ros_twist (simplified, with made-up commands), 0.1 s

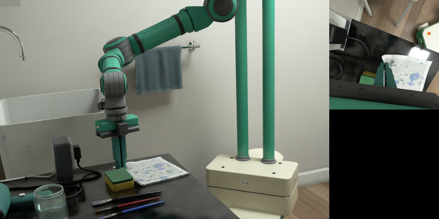R 628 -148 755, 0 0 -100, -84 54 0, 4. Camera 1694 575 1247, -86 -45 -23, -45 89 -6

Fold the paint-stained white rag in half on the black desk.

twist: {linear: {x: -0.011, y: 0.002, z: 0.036}, angular: {x: 0.01, y: -0.04, z: 0.01}}
gripper: {position: 0.005}
